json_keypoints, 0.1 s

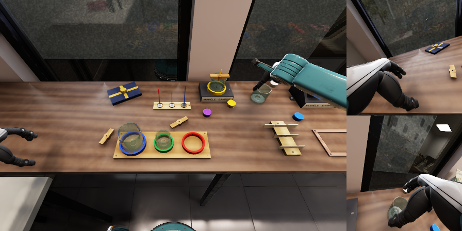R 656 -373 971, 36 9 -93, 66 -73 18, 85, tips 15 -3 124, 21 97 125, 4 97 125. L 350 426 964, 24 -26 -94, -90 -41 -11, 73, tips 15 -3 124, 21 -91 126, 4 -91 125. Base. Head 0 51. Camera 132 0 1393, 63 0 -78, 0 -100 0
{"right": {"points": [613.1, -384.1, 1082.8, 621.9, -335.1, 961.7, 690.6, -411.8, 980.9], "thumb": [15.3, -3.0, 124.2], "index": [21.2, 96.7, 125.3], "middle": [3.9, 96.8, 125.2]}, "left": {"points": [322.0, 457.6, 1076.2, 308.1, 406.7, 958.8, 392.5, 445.1, 969.2], "thumb": [15.0, -2.6, 124.1], "index": [21.4, -91.1, 125.6], "middle": [3.7, -90.6, 125.0]}, "base": [0.0, 0.0, 0.000], "head": [0.000, 0.891]}

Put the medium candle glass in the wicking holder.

{"right": {"points": [623.7, -407.2, 1073.8, 635.0, -358.7, 952.7, 699.5, -438.8, 971.9], "thumb": [15.4, -3.1, 124.2], "index": [21.1, 96.5, 125.0], "middle": [4.0, 97.1, 125.2]}, "left": {"points": [322.0, 457.6, 1075.8, 307.8, 406.4, 958.4, 392.7, 445.1, 968.8], "thumb": [15.1, -2.1, 124.5], "index": [21.3, -90.2, 124.8], "middle": [3.7, -90.8, 125.0]}, "base": [0.0, -0.2, 0.000]}
